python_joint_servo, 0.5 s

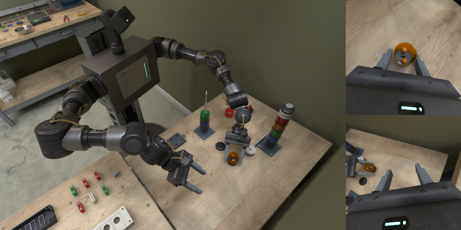R joints 116 39 -115 92 -41 -5 -57, 722 -244 188, 68 28 -68, 38 -93 0, 62. L joints 92 9 -117 53 -19 29 -93, 742 1 22, 25 -69 -68, -94 -34 0, 57. Torso joints 554. Base. Camera 880 -498 862, -48 48 -73, 76 64 -8
right.servo_j([2.031, 0.683, -2.003, 1.608, -0.720, -0.086, -0.989])
right.gripper.move(0.062)
left.servo_j([1.611, 0.165, -2.046, 0.923, -0.336, 0.513, -1.619])
left.gripper.move(0.057)
torso.move(0.554)
base.move(0.000, 0.000, 0.000)

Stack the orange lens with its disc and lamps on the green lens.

left.servo_j([1.608, 0.167, -2.046, 0.927, -0.334, 0.509, -1.621])
left.gripper.move(0.044)
